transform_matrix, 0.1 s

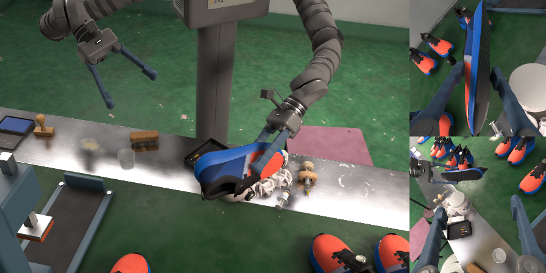R 448 -449 334, 74 38 -55, 36 -92 -16, 124. L 679 -214 195, 32 -78 -53, -84 3 -54, 52. Camera 1322 -648 956, -68 32 -66, 40 92 3
right matrix: 0.565 0.355 0.745 0.448 0.073 -0.921 0.383 -0.449 0.822 -0.162 -0.546 0.334; gripper: 0.124
left matrix: -0.437 -0.841 0.319 0.679 -0.620 0.025 -0.784 -0.214 0.652 -0.540 -0.533 0.195; gripper: 0.052

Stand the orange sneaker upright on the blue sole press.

right matrix: 0.620 0.394 0.679 0.458 0.016 -0.871 0.490 -0.433 0.785 -0.293 -0.546 0.335
left matrix: -0.591 -0.773 0.231 0.662 -0.521 0.146 -0.841 -0.215 0.616 -0.618 -0.489 0.214; gripper: 0.042
